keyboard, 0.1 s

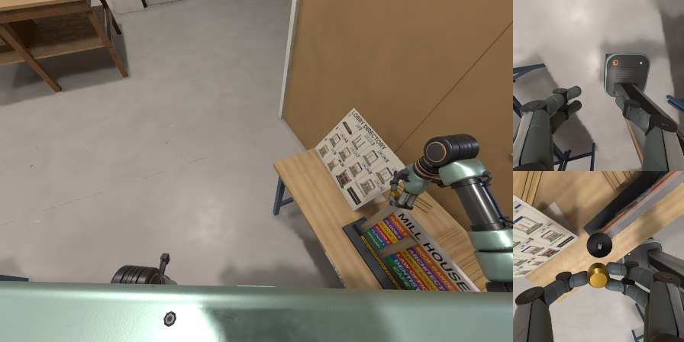R 445 597 298, 0 100 0, -22 0 -98, 19, tips 0 -20 129, 12 17 131, -12 15 131. L -250 702 35, -3 100 0, 100 3 -6, 49, tips 0 34 146, 12 -32 146, -12 -32 146. Base. Camera 942, 0 83 55, 100 0 0

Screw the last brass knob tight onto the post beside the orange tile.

R> d8 f1 s2 k1 x15
